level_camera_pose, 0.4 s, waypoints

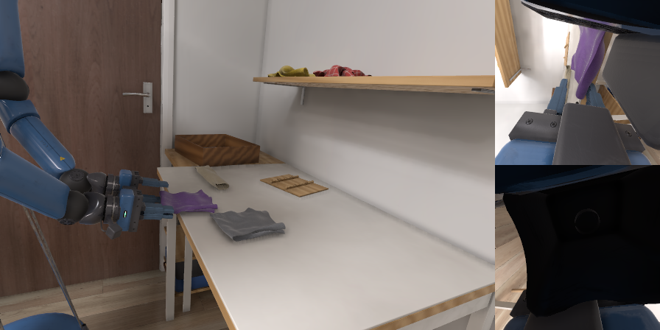R -183 330 706, 89 17 42, 15 -99 8, 4. L -229 315 809, 89 19 42, -17 98 -8, 39. Base. Camera 336, 2 25 97, 100 -8 0
R454583426589517542515401508004 L443579452589519542483598492039 B500500500

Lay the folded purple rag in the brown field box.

R454583426589517542515401508002 L445581453587527541475596489039
